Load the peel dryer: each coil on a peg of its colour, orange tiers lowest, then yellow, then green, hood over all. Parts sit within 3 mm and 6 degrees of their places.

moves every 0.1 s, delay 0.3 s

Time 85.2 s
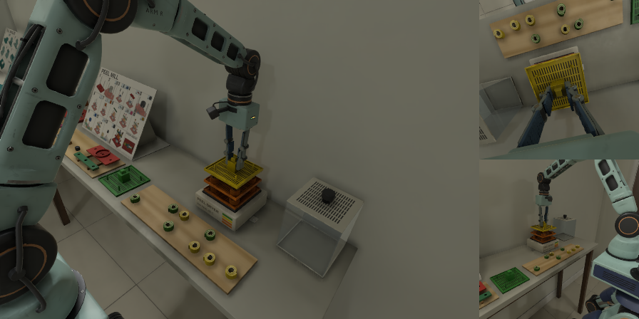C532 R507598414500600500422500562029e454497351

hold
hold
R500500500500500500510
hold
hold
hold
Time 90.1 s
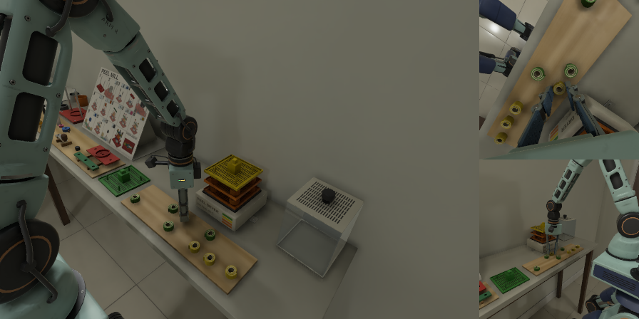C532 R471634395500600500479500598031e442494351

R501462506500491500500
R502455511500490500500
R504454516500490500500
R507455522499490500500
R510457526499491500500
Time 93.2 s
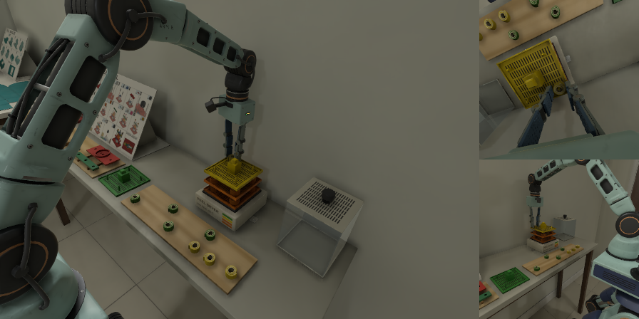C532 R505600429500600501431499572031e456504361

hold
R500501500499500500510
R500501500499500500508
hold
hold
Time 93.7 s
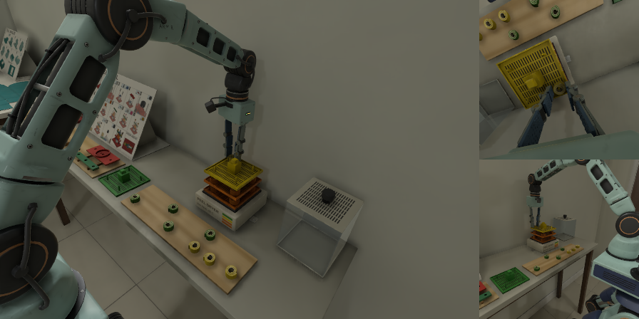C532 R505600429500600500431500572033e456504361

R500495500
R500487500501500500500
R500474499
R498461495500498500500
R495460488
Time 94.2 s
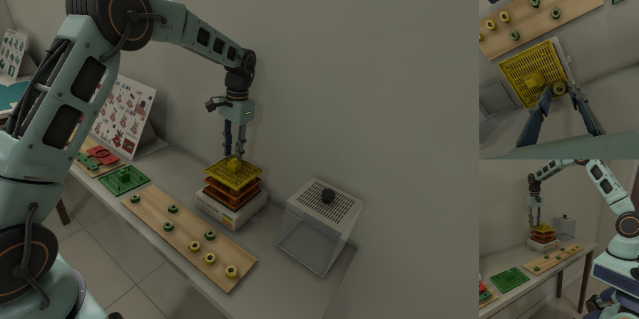C532 R505599429500600500431500572039e455504361

R492468479500498500500
R489486469500498500500
R486502460500498501500
R484517455500498501500
R484527456499498500500
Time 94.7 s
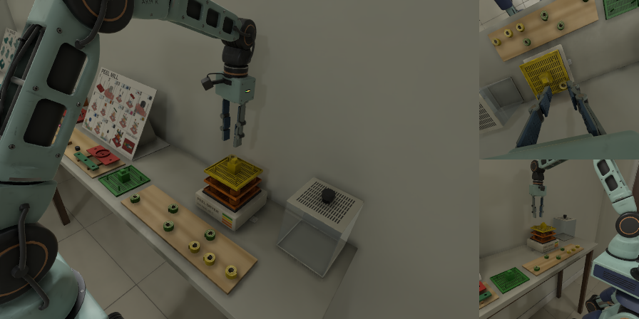C532 R503582422501600501429500570039e452498354

R484531459499497500500
R485534460
R486536459499498500500
R486538460499498500500
R486538463500498500500
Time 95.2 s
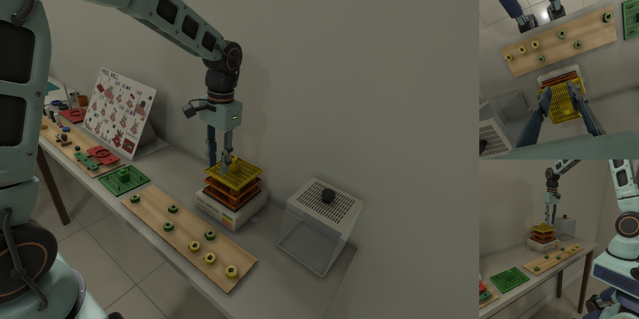C532 R493596397500600501426500567039e443487336

R486539463500498500500
R487539464499498500500
R488538466499498500500
R491532473
R493523482500499500500
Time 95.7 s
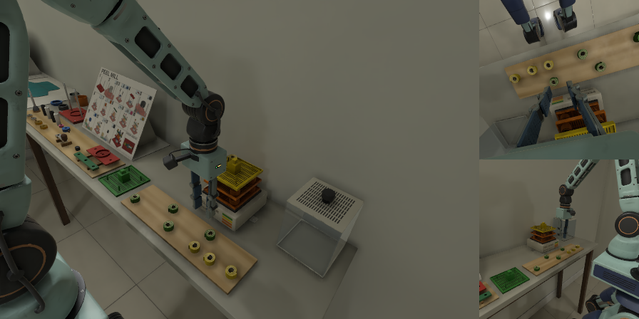C532 R486618376501600501423500564039e443486331

R496514490
R499505496499499500500
R500501499
hold
hold
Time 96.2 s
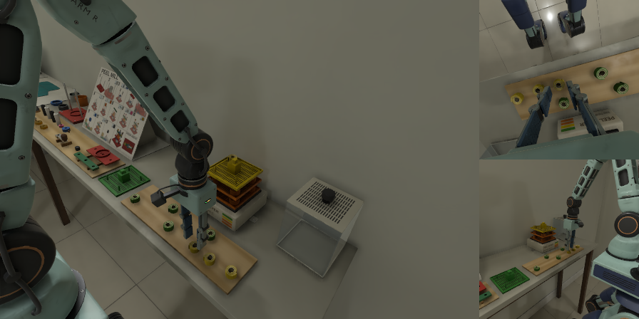C532 R483629367500600500422500562039e445487333

hold
R500504500
R500509500
R500512500
R500511500
R500507500
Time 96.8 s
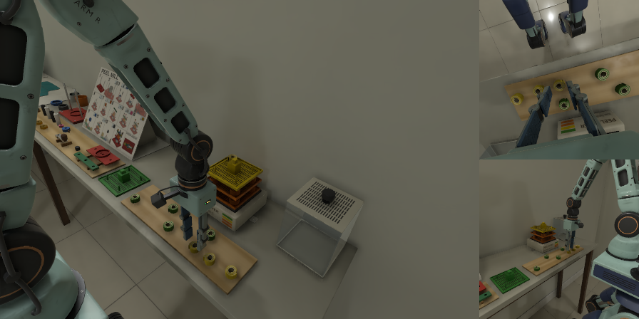C532 R483630367501600500422500562039e446487334

R499504500
R500502500
hold
hold
R500500500500500500489
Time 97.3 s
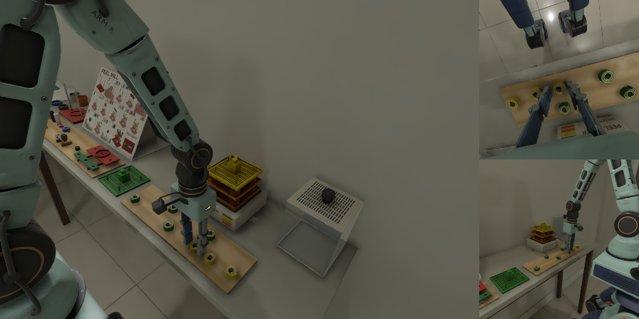C532 R483634367500600500422500562039e449489337

hold
hold
hold
hold
R500500500500500501497
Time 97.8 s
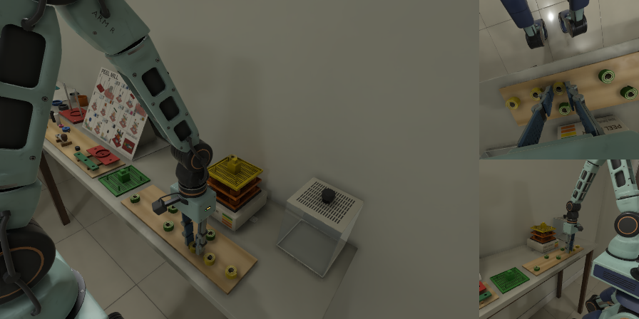C532 R483634367500600500422500562030e449489337

hold
hold
R500493500
R500484502
R502473508
R503465516
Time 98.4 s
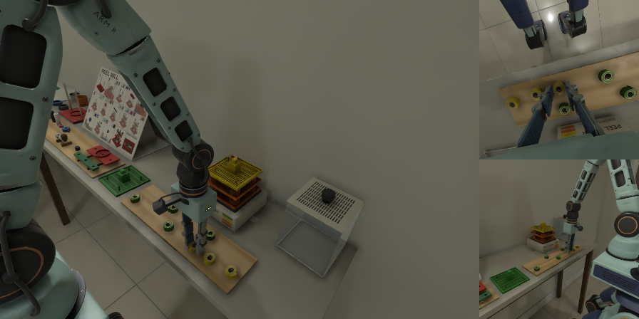C532 R483634367499600500422500562030e449489337

R504462523
R506461529
R507463533
R507465536
R507467538
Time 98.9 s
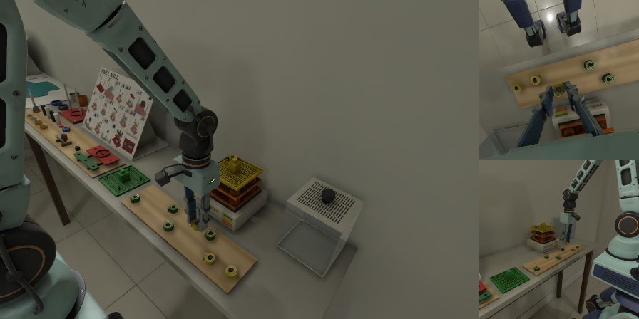C532 R485617375500600500422500562030e442486330

R508470539
R509473540
R509475542
R508482540
R507490535
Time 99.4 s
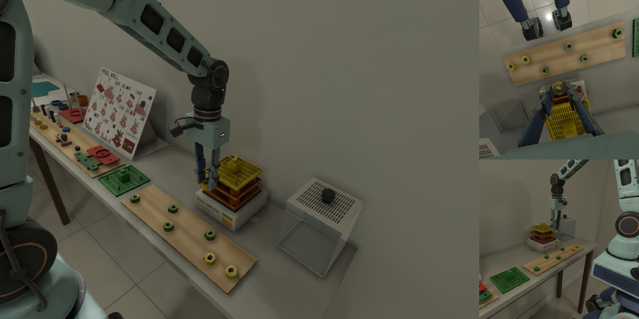C532 R489597397500600499422500562030e442487335

R505498525
R503504516
R502505506
R501502502
hold
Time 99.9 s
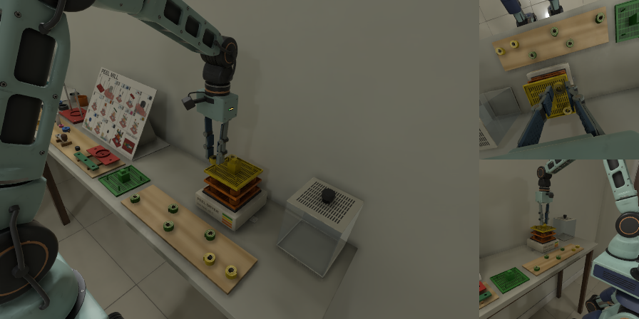C532 R492592412499600499422500562030e446491344

R500500500501500499500
hold
hold
hold
R500505499
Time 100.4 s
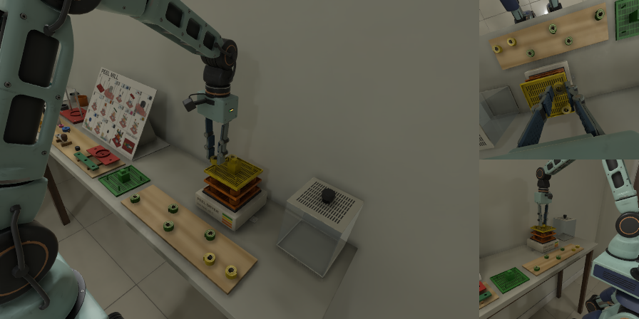C532 R492593413500600500422500562030e447492345

R500510498
R500513498501500500500
R500514499
R500512500
R500509500
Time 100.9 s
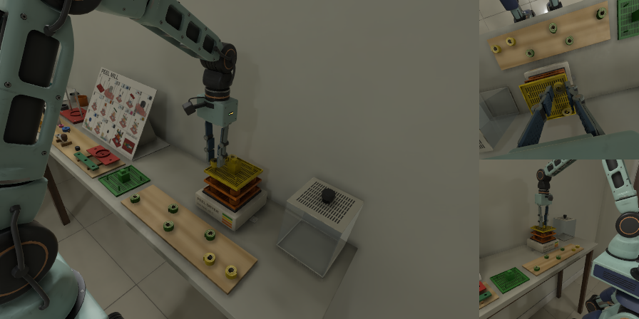C532 R492596413500600501422500562030e447492345

R500504500
R500501500
hold
hold
R500500500500500500508
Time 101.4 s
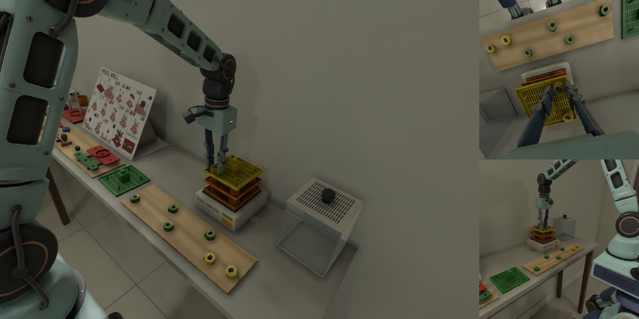C532 R492601413500600501422499562030e448493347

hold
hold
hold
R500495500
R500488499
R501483492
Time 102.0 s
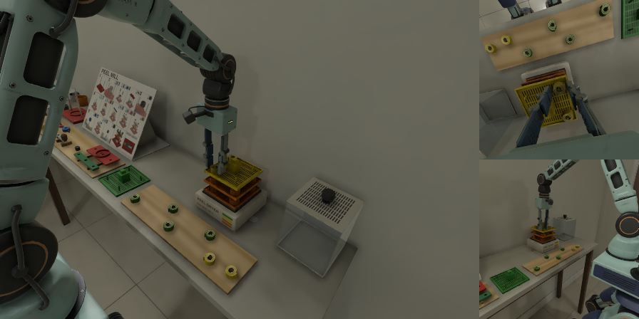C532 R492601413500600501422499562038e448493347

R501483480
R501489466
R500500455
R501511450
R501520451
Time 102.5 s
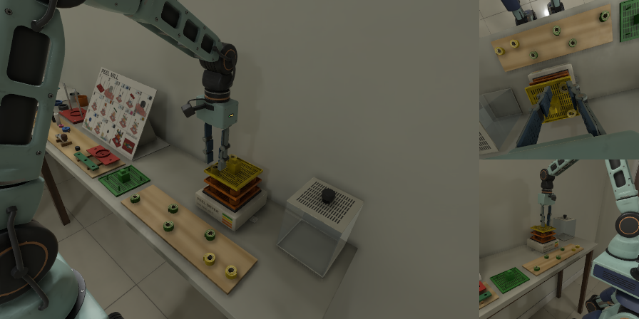C532 R493594407501600502422500562038e446490342

R501527454
R501531456
R501533459
R501536461498500500500
R501539463
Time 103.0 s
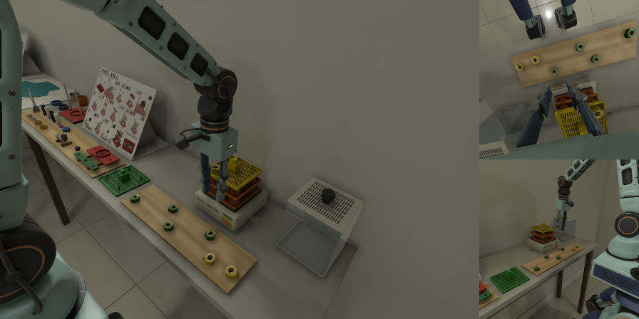C532 R493603381501600502422499562038e442485329

R501538468
R501533473
R501524483
R500514492
R499506497
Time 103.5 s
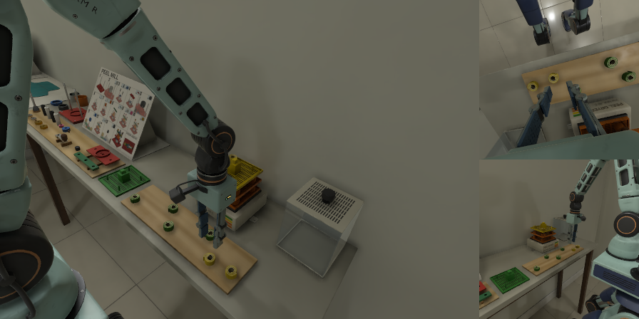C532 R494623362500600501422500562038e446486329

hold
hold
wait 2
R501504500
R501509500
R500512500
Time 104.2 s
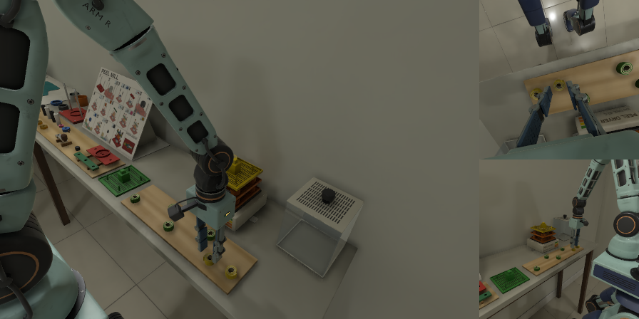C532 R494629358500600500422500562038e450488331

R500511500
R500507500
R500504500
hold
hold
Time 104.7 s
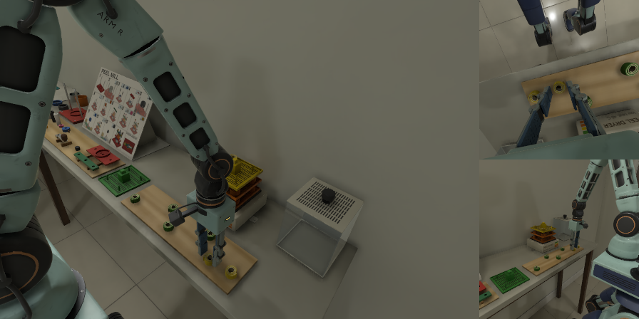C532 R494633359500600500422500562038e453489334

R500500500500500501490
hold
hold
hold
hold
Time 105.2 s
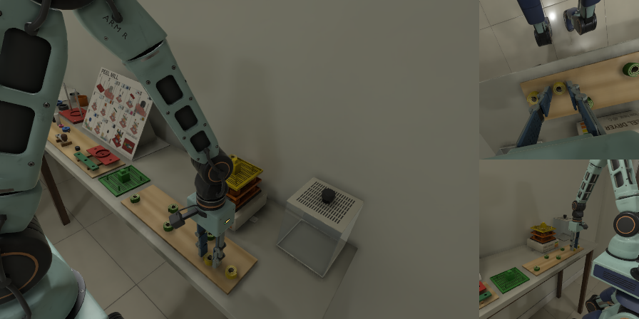C532 R494634359499600500422499562032e454490334

R500500500500500500496
hold
hold
R500491500
R501481502
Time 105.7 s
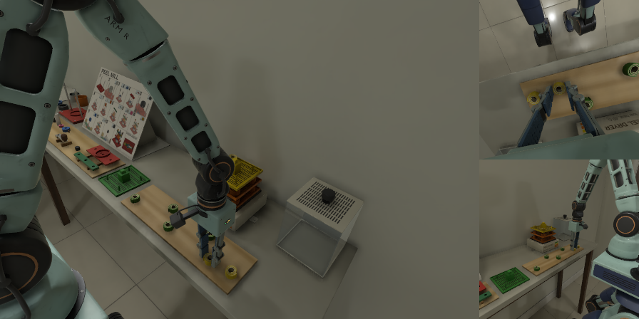C532 R494634359499600500422499562031e454490335

R503468509
R506459517
R508455524
R510454529
R511457533
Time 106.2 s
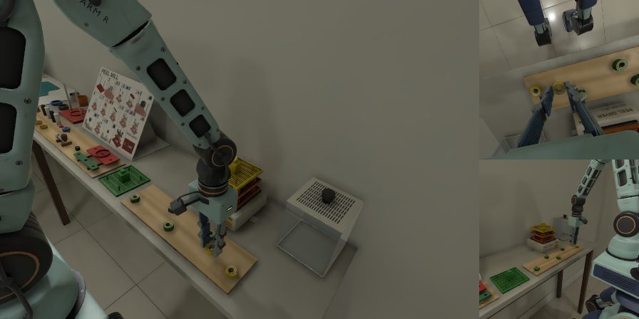C532 R495624361500600500422499562031e449487330

R512460536
R513465540
R515469544
R516479545
R516487545
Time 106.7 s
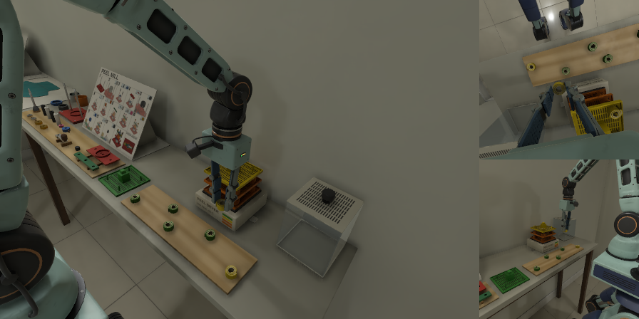C532 R501600378500600500422500562031e444485328

R512498534
R508504522
R503505510
hold
hold
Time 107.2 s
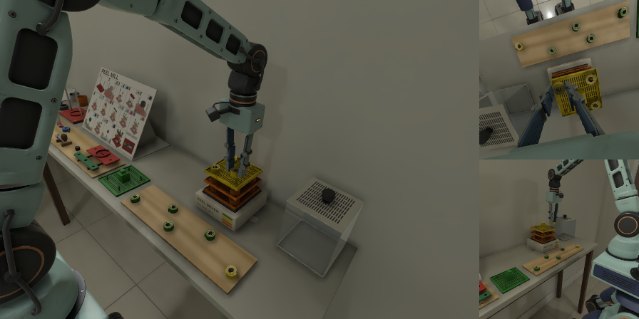C532 R508592400499600499422500562031e451491341

hold
hold
R500505500500500499500
R500510500
R500514499
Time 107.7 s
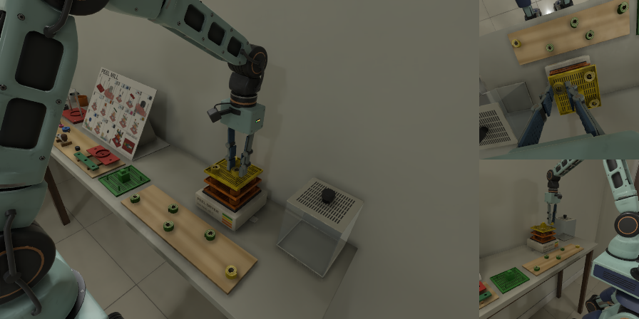C532 R508593400500600500422499562031e452492342

R501514500
R500512500
R500509500
hold
hold
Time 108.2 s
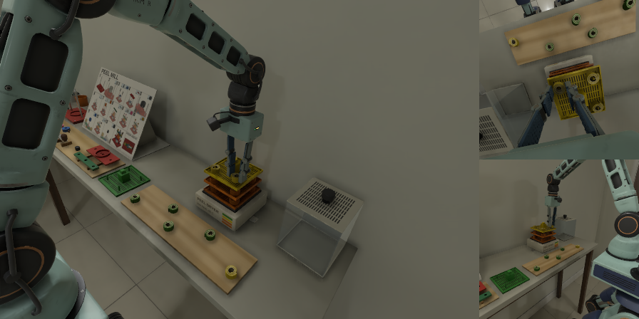C532 R508599400500600500422500562031e453493343

R500500500
hold
R500500500500500500510
R500500500500500500508
hold
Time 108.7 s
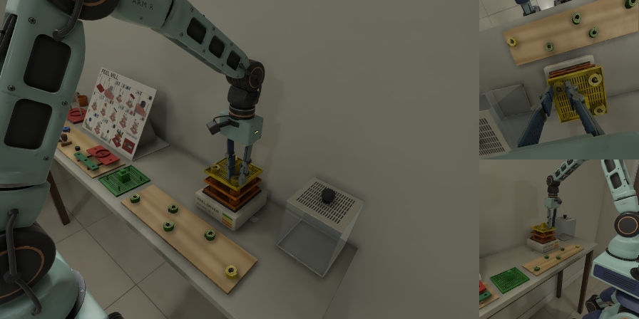C532 R508601400500600500422500562031e453493344

hold
R500498500
R500492500
R500485498
R500483488
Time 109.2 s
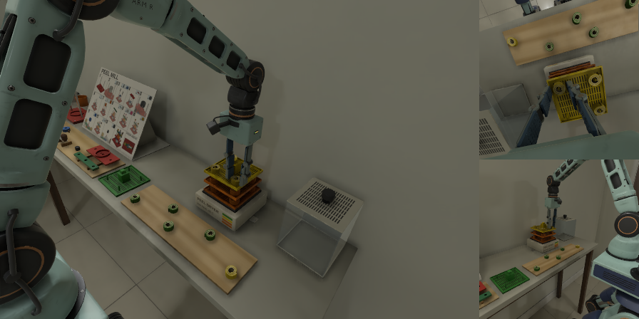C532 R508600400500600500422500562039e453493343

R500484476
R500494464
R500506455
R500517452
R500524454
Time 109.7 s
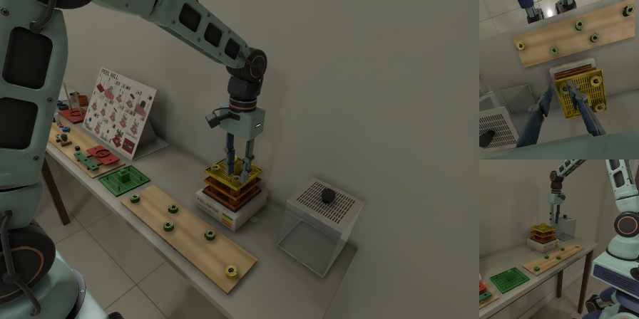C532 R508593393501600501422500562039e450490339

R500529458
R500533460
R499536462
R499538465
R500538469
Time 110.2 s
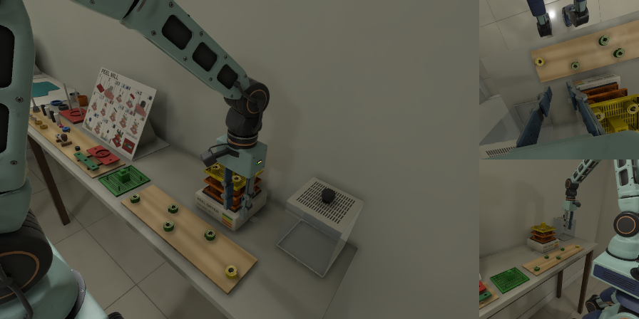C532 R509607367500600501422500562039e448486328

R500536472
R500527481e514507509
R500519489499500500500e510506508
R500509496e505504504
hold
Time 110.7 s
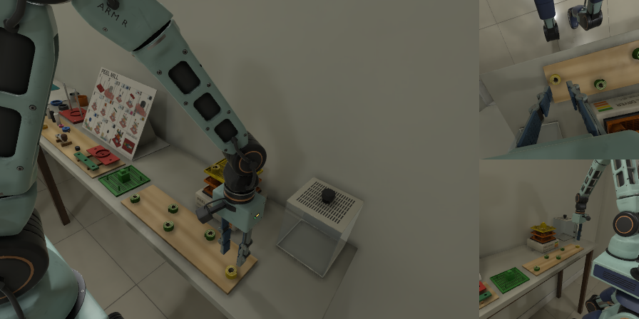C532 R508625352500600501422499562039e454489329

R500500500
hold
hold
hold
R500504500
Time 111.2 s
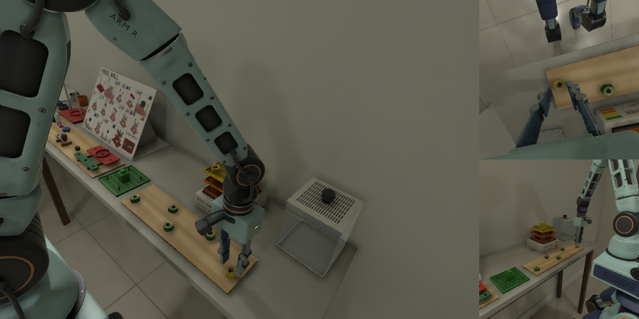C532 R509629350500600500422500562039e457490332

R500509500
R499511500
R499511500
R500508500
R501504500
hold
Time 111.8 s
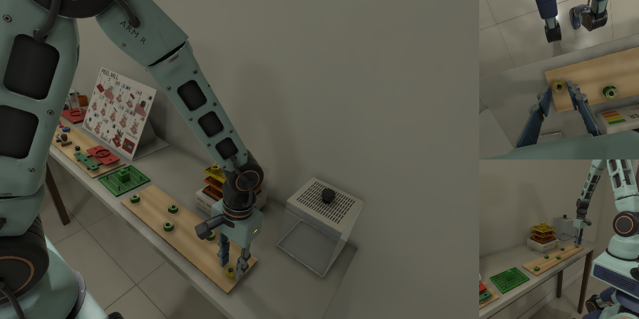C532 R508632350500600500421500562039e459491333

hold
R500500500500500500489
hold
hold
hold
hold
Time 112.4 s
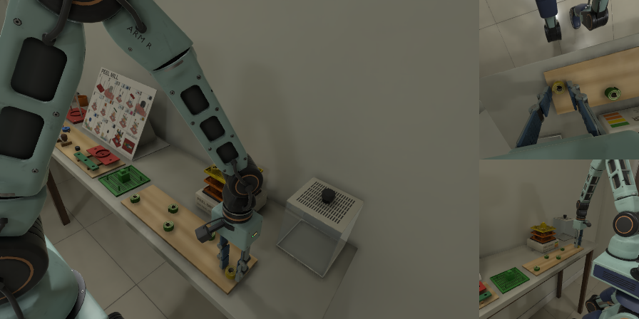C532 R508634351500600500422500562037e461492334

hold
R500492501
R502483504
R506473513
R510467524
R513463534
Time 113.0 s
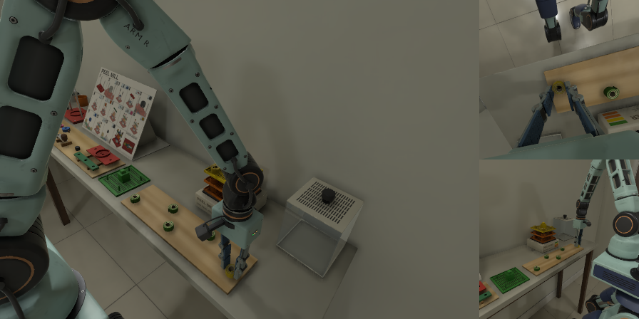C532 R509630351500600500422500562029e458491333

R513464538
R513466540
R512468541
R511469544
R510470544
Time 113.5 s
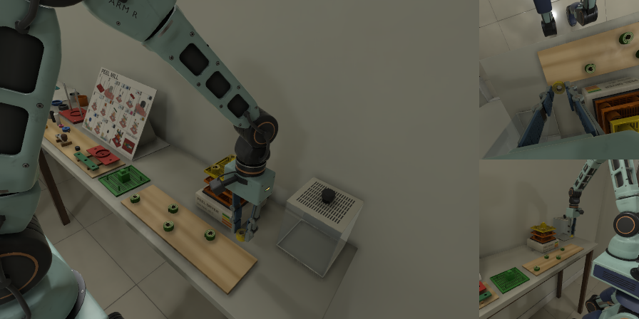C532 R514613366500600500422500562029e454489333

R509473545501500500500
R508475547
R506478548
R505480550
R503489547
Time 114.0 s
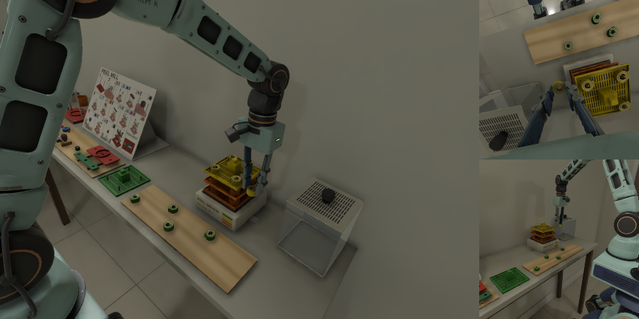C532 R520597390500600500422500562029e455492340

R501497541
R500506528
R500511515
R500508506
hold
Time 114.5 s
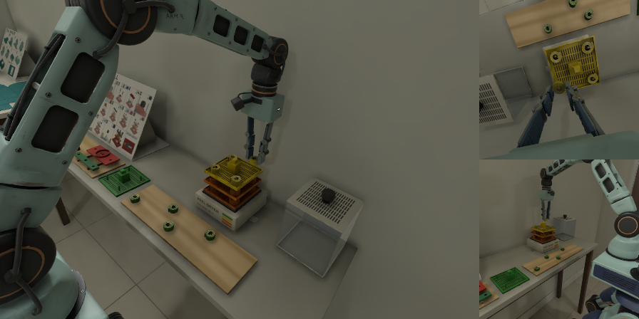C532 R521591415500600500422500562029e460502355

R500500499
hold
hold
R500500500
hold
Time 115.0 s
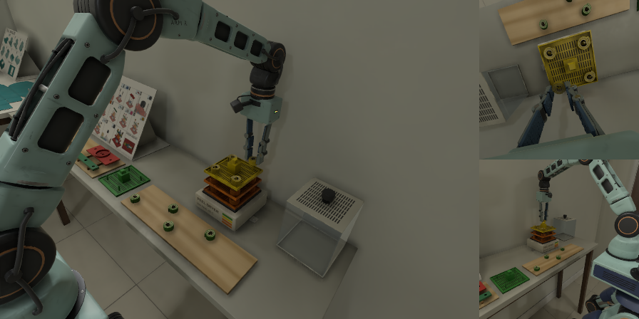C532 R521593416500600500422500562029e461503356

hold
R500505500
R500510500
R500514500
R500515500
R500512500
R500508500
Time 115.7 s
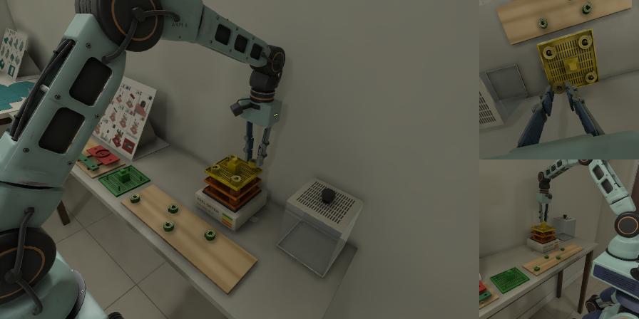C532 R521597416500600500422500562029e461504356

R500504500
hold
R500500499
hold
R500500500500500500509
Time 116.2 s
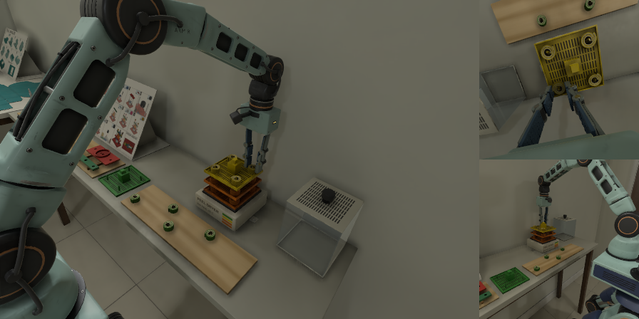C532 R521600416500600500422500562029e462504357

hold
hold
hold
R500499500
R500492500
R499483501
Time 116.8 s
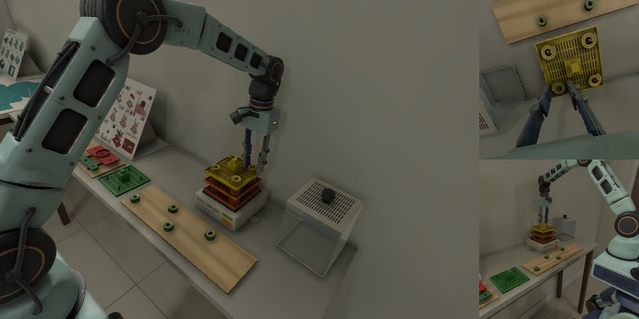C532 R521600416500600500422500562038e462504357

R493474502
R484470504500500500506
R470474507
R458484509
R451495510
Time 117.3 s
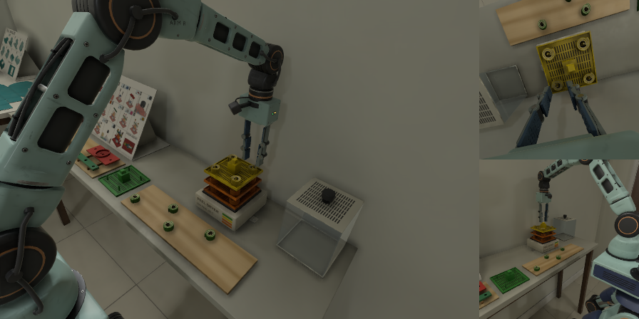C532 R519592417500600501422500562039e460503356

R449502511
R450508511500501500500
R449512511
R449514510
R450516511
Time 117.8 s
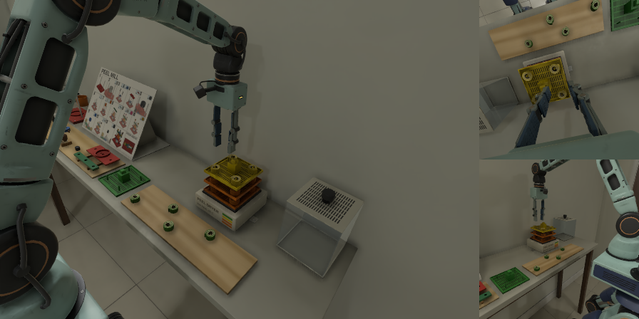C532 R495587422501600501422500562044e449496351

R451517511
R450518511500501501500
R451518510
R451519510
R452520510
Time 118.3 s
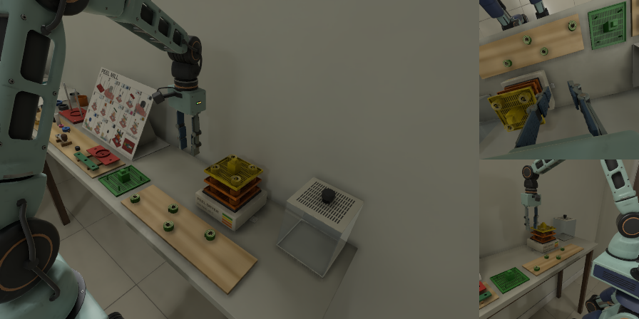C532 R468596427501600500422500563044e439493351

R452521510
R452522510
R452521510500501500500
R453521509
R454522510
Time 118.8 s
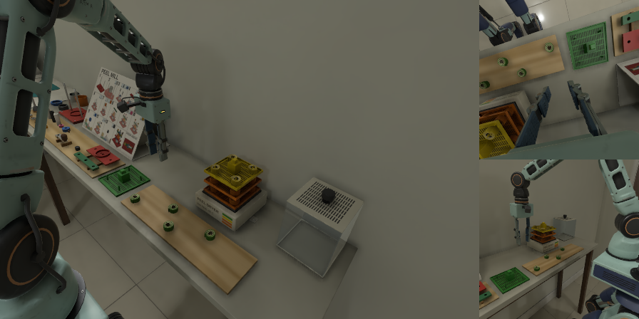C532 R439608433500600500423500564044e430496357

R456522509500500501500
R459522508
R469517506500501501500
R481512504
R492506502
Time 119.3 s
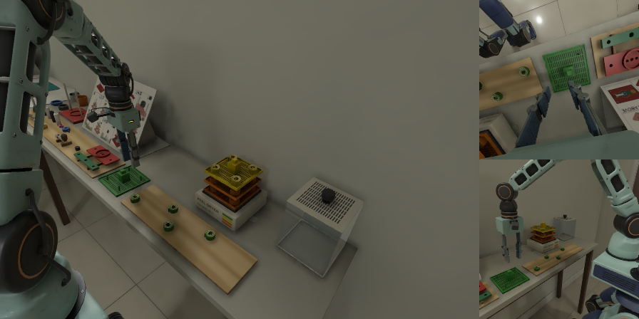C532 R414620438500600499424501564044e420502365

hold
hold
hold
hold
R500509500e496503503
